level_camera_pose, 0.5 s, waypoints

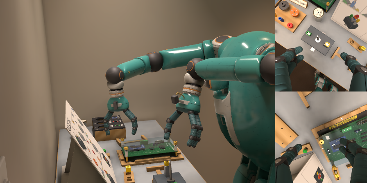R -101 498 1800, 4 100 -2, 98 -4 -21, 95, tips 0 -58 146, 12 54 147, -12 54 147. L 108 426 1403, -31 92 -24, -64 -2 77, 95, tips 0 59 146, 12 -54 147, -12 -53 147. Base. Camera 600, -1 18 98, 100 7 0
R475624700504600498598496479095t500500500i500500500m500500500 L527606601469592476436498577095t500500500i500500500m500500500 B500500500

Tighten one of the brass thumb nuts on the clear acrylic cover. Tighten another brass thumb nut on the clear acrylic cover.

R475626700503600499561499580061t500513498i500477484m500477484 L530615633482597487402481491060t500485498i500523484m500524484
